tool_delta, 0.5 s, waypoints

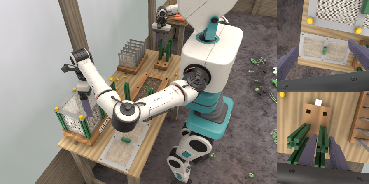R 133 859 1367, 0 100 0, -92 0 40, 30. L -240 718 666, 0 100 0, 7 0 100, 128. Base. Camera 1025, -3 70 71, 100 4 0

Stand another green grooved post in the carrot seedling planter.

R500500483500500500470 L500500500
